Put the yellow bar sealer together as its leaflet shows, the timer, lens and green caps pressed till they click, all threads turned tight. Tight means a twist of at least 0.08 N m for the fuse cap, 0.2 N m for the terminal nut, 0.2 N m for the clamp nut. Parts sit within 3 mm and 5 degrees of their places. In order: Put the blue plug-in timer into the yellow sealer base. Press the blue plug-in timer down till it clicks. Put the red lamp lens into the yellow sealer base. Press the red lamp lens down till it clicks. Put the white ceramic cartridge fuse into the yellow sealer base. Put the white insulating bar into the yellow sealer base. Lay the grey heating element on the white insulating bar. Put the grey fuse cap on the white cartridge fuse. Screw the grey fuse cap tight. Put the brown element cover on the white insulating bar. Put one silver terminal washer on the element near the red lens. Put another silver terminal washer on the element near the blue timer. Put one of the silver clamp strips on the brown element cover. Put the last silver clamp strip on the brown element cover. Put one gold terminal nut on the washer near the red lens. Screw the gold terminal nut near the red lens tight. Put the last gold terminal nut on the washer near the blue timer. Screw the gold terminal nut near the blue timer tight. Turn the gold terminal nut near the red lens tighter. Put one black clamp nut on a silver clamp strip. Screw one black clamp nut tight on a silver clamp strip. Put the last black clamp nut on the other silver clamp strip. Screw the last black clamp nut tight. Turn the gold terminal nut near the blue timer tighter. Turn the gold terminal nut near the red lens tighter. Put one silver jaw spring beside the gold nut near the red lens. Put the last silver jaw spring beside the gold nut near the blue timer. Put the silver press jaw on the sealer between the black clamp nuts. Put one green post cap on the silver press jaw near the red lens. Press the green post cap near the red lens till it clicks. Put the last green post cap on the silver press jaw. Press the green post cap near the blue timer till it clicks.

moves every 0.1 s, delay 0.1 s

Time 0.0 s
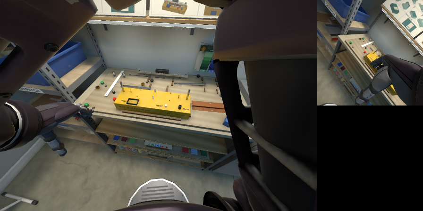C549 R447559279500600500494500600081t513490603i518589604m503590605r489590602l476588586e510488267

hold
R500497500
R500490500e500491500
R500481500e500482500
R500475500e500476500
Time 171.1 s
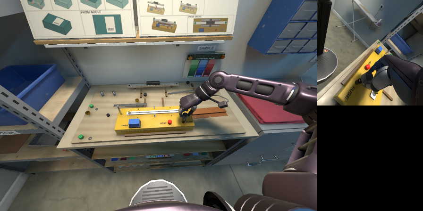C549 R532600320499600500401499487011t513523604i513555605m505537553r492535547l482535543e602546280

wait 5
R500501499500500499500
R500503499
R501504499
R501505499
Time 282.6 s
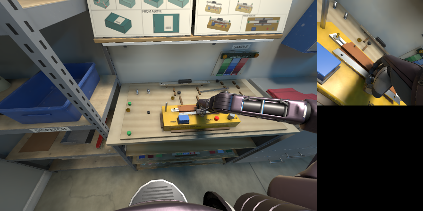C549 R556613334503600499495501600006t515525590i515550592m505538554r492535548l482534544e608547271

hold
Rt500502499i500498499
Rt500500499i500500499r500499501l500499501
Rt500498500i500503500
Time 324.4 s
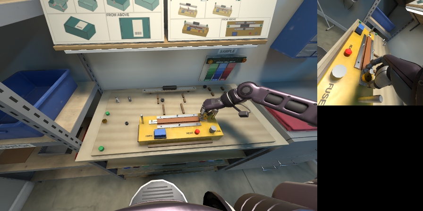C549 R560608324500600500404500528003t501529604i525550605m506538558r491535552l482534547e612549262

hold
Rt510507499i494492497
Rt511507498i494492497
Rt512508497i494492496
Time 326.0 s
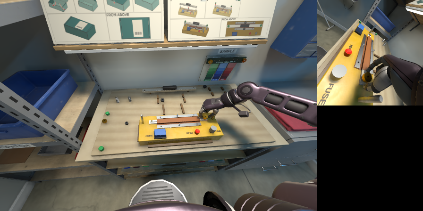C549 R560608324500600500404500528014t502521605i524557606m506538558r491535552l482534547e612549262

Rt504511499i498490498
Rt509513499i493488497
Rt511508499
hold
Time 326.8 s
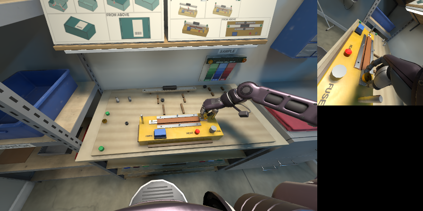C549 R560608324500600500404500528006t504526604i522552605m506538558r491535552l482534547e612549262

Ri494490496
Rt510511496i495489496
Rt509512496
Rt505500499i498501500
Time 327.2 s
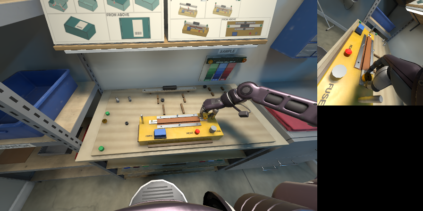C549 R560608324500600500404500528011t511523604i514554605m506538558r491535552l482534547e612549262

Rt503497500i499503500
Rt501496500i499505500
Rt498497500i502503500
Rt492499500i508501500
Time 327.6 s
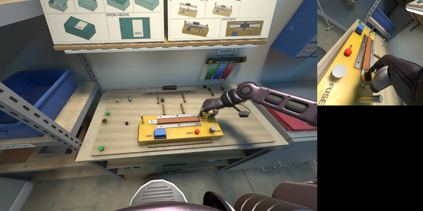C549 R560608324500600500404500528016t514520604i512558605m506538558r491535552l482534547e612549262

Rt486503500i513497500
Rt485506500i513494500
Rt491508500i507493500
Rt500510500i500491499
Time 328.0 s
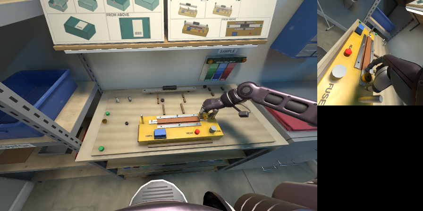C549 R560608324500600500404500528012t500522604i526555606m506538558r491535552l482534547e612549262

Rt508512499i495488497
Rt510512498i494488496
Rt510507499i494491497
Rt510507499
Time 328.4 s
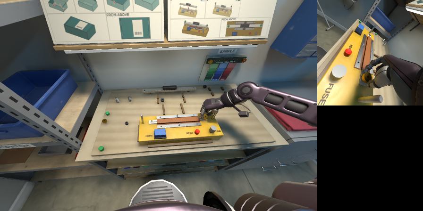C549 R560608324500600500404500528003t501529604i526550605m506538558r491535552l482534547e612549262

Rt510507498i493492497
Rt511507497
Rt512508497i494491496
Ri494491496
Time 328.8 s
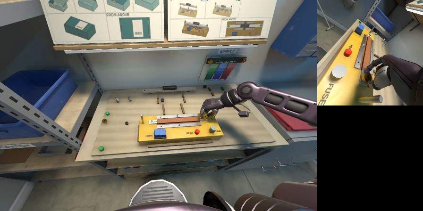C549 R560608324500600500404500528007t505525604i521552606m506538558r491535552l482534547e612549262

Rt510511497i494490496
Rt509512496
Rt508513496
Rt504499499i499502500
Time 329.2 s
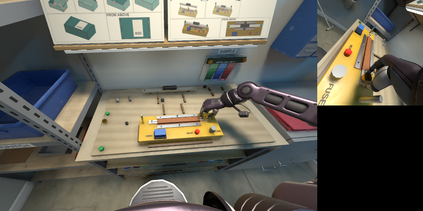C549 R560608324500600500404500528011t512523604i513555605m506538558r491535552l482534547e612549262

Rt502496500i499505500
Rt500496500
Rt494497500i505502500
Rt488501500i511498500
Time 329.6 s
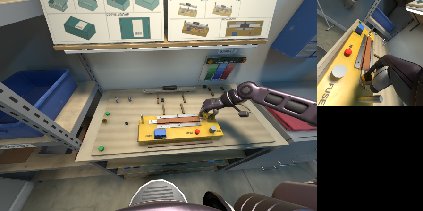C549 R560608324500600500404500528016t514520604i512559605m506538558r491535552l482534547e612549262

Rt484505500i514495500
Rt489508500i511493500
Rt497509499i504492499
Rt505511499i496489498
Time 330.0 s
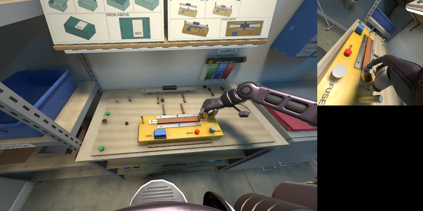C549 R560608324500600500404500528009t499524604i527554606m506538558r491535552l482534547e612549262

Rt509512499i493488497
Rt510507499i494491497
hold
Rt510507499i494492497
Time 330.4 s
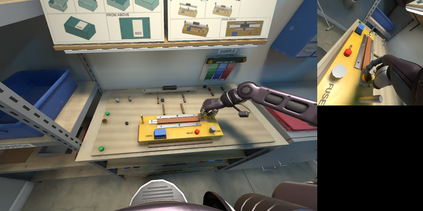C549 R560608324500600500404500528004t502527604i525550605m506538558r491535552l482534547e612549262

Rt510508498
Rt511508497i493492496
Rt512509497i494491496
Ri494490496
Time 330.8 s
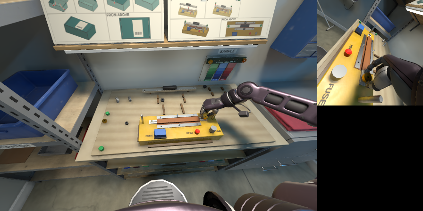C549 R560608324500600500404500528009t506524604i519553606m506538558r491535552l482534547e612549262

Rt510511496i495489496
Rt508512496
Rt504500500i497501500
Rt502497500i499504500
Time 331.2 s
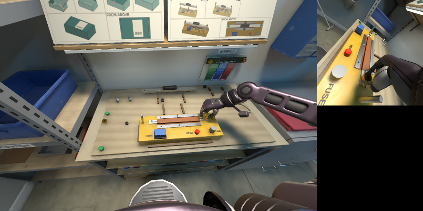C549 R560608324500600500404500528011t514523604i513555605m506538558r491535552l482534547e612549262

Rt501496500i499505500
Rt497497500i503503500
Rt491500500i509500500
Rt486504500i514496500
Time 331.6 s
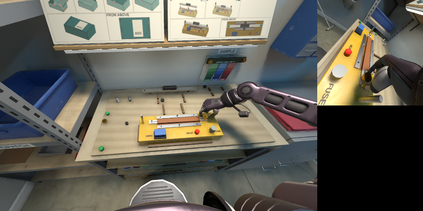C549 R560608324500600500404500528017t511519604i515559605m506538558r491535552l482534547e612549262

Rt486507500i513493500
Rt493508499i507492499
Rt502510499i499490498
Rt508512499i493488497
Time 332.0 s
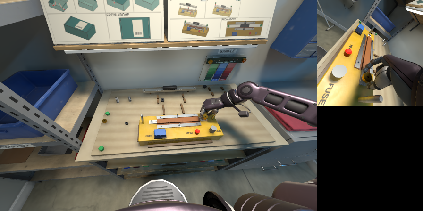C549 R560608324500600500404500528005t499527604i527550605m506538558r491535552l482534547e612549262

Rt510508500
Rt510507499
Ri495492497
Rt510507498i494492497
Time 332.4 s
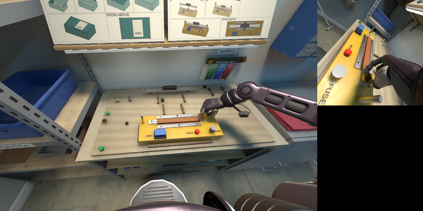C549 R560608324500600500404500528004t502527604i524550605m506538558r491535552l482534547e612549262

Rt511508497i493492496
Rt511509497i493491496
Rt512510497i494490496
Ri495489496
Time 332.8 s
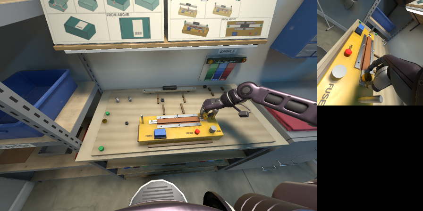C549 R560608324500600500404500528010t507524604i517554606m506538558r491535552l482534547e612549262

Rt509512496
Rt505500500i497500500
Rt503498499i499503500
Rt502496500i499505500
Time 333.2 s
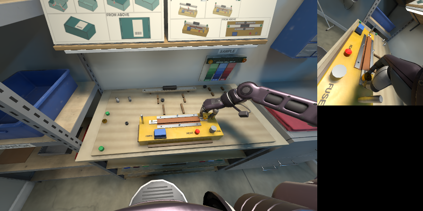C549 R560608324500600500404500528013t514522605i513556606m506538558r491535552l482534547e612549262

Rt499497500i501504500
Rt493498500i506502500
Rt487502500i512497500
Rt485506500i514494500
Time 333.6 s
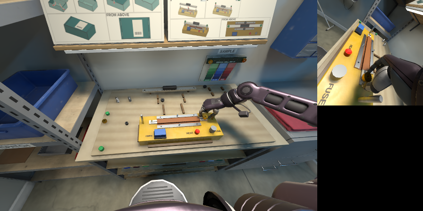C549 R560608324500600500404500528017t508519604i518559606m506538558r491535552l482534547e612549262

Rt490508500i510492500
Rt499510500i502491499
Rt506512499i495489497
Rt509512498i492488496
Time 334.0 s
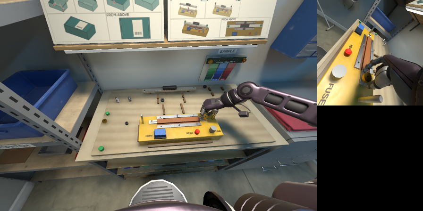C549 R560608324500600500404500528003t500528605i526550605m506538558r491535552l482534547e612549262

Rt510507499i494491497
hold
Rt511507499i495492497
Rt511507498i494492497
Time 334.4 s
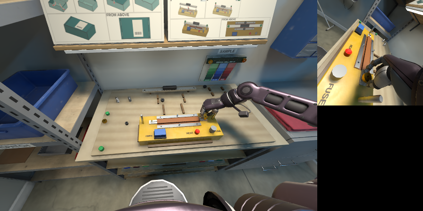C549 R560608324500600500404500528005t503527605i524551605m506538558r491535552l482534547e612549262

Rt511508497i493492496
Rt511509496i493491496
Rt511511496i494490496
Rt510512496
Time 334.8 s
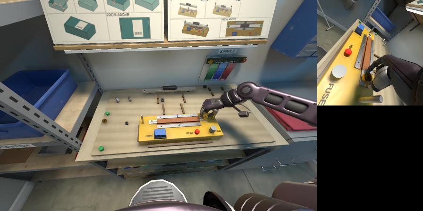C549 R560608324500600500404500528010t509523604i516554605m506538558r491535552l482534547e612549262

hold
Rt503499500i498501500
Rt502496500i498504500
Rt501496500i499505500
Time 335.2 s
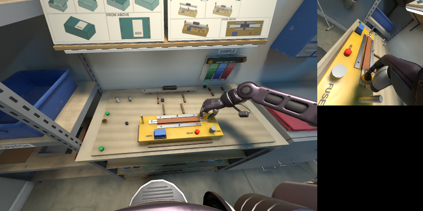C549 R560608324500600500404500528013t514521604i513556605m506538558r491535552l482534547e612549262

Rt496497500i504503500
Rt489501500i510500500
Rt485505500i514495500
Rt486507500i512493500
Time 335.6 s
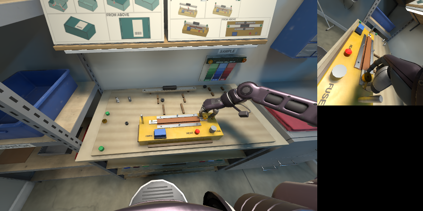C549 R560608324500600500404500528015t505520605i522558606m506538558r491535552l482534547e612549262

Rt495508499i505492499
Rt504511499i497490498
Rt510512499i493488497
Rt510508499
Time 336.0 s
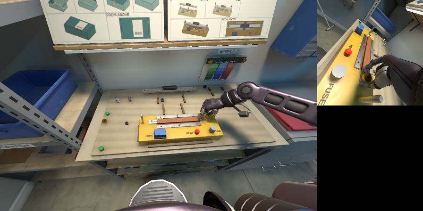C549 R560608324500600500404500528003t501528604i525550605m506538558r491535552l482534547e612549262

Rt510507499
Ri495492497
Rt510507498i493492496
Rt511508497
Rt511509497i493491496
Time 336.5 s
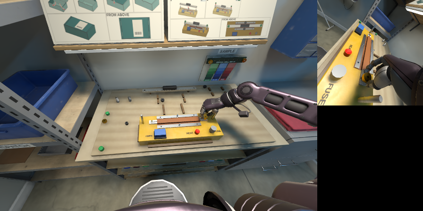C549 R560608324500600500404500528006t503526604i522552605m506538558r491535552l482534547e612549262

Rt512510496i495490496
Ri495489496
Rt509512496
Rt504500500i497501500
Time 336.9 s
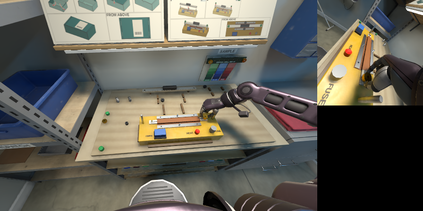C549 R560608324500600500404500528011t511523604i514554605m506538558r491535552l482534547e612549262

Rt503497500i499503500
Rt502496500i499505500
Rt498497500i502503500
Rt491499500i507501500
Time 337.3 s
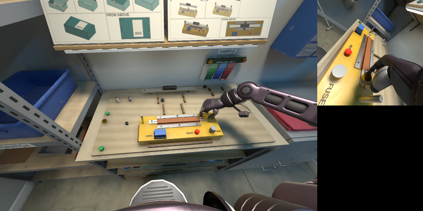C549 R560608324500600500404500528016t515520604i512558605m506538558r491535552l482534547e612549262

Rt486503500i513497500
Rt486507500i514494500
Rt492508500i508493500
Rt500510500i500491499
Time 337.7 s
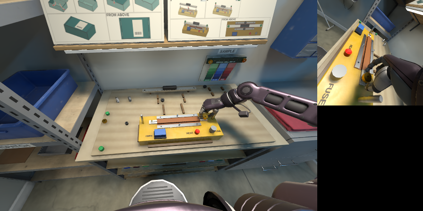C549 R560608324500600500404500528011t500523604i526555606m506538558r491535552l482534547e612549262

Rt507512499i494488497
Rt509512498i493488496
Rt510507499i494491497
hold
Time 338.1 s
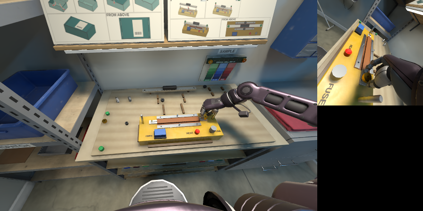C549 R560608324500600500404500528003t501529604i525550605m506538558r491535552l482534547e612549262

Rt510507498i494492496
Rt511508497i494492496
Rt512508497i494491496
Rt512509497i494491497
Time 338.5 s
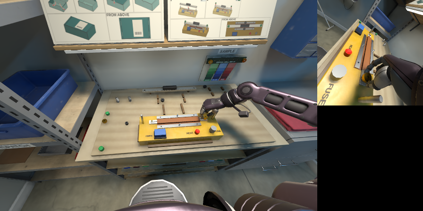C549 R560608324500600500404500528007t504526604i521553605m506538558r491535552l482534547e612549262

Rt511511497i495490497
hold
Rt507513496
R499500499t503498500i497502500
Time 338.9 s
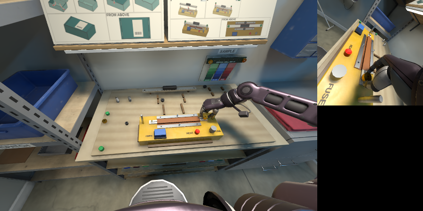C549 R560608324500600500404500528011t512523605i514555606m506538558r491535552l482534547e612549262

Rt503495500i498505500
Rt501496500
Rt494497499i505502499
Rt488502500i511498500
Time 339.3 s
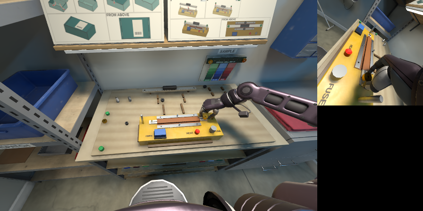C549 R560608324500600500404500528017t515519605i512559606m506538558r491535552l482534547e612549262

Rt484506500i514494500
Rt489508500i511493500
Rt497509499i504492499
Rt505511499i496490498
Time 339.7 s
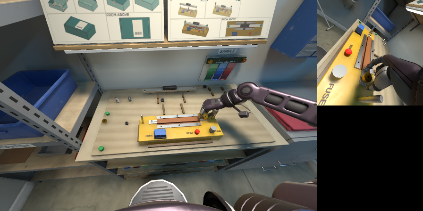C549 R560608324500600500404500528009t499525604i527553605m506538558r491535552l482534547e612549262

Rt509512499i493488497
Rt510507499i494491497
Rt510507499
Ri494492497
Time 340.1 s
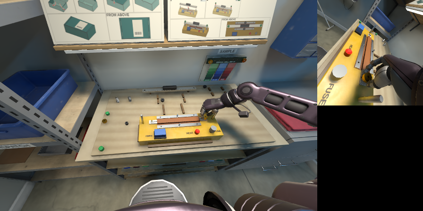C549 R560608324500600500404500528004t502528604i525550605m506538558r491535552l482534547e612549262

Rt511507498
Rt511508497i493492496
Rt512509497i494491496
Rt512510497i494490496
